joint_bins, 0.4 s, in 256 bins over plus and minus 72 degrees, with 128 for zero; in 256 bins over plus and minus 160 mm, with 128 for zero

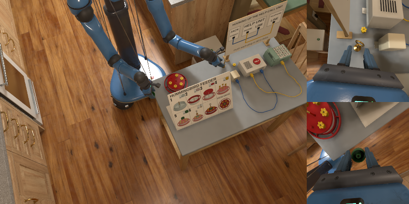R joints -21 28 93 12 -109 140, 566 17 119, 11 25 -96, 92 -40 0, 43. L joints 28 17 91 -31 -84 -128, 496 571 58, 7 62 -78, 99 -11 0, 37. Torso joints 641. Base. Camera 1340 -151 1690, -41 9 -91, 35 93 -7

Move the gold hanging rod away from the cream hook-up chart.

128 128 128 128 128 128 89 129 128 126 128 130 128 102 128 128 128 128
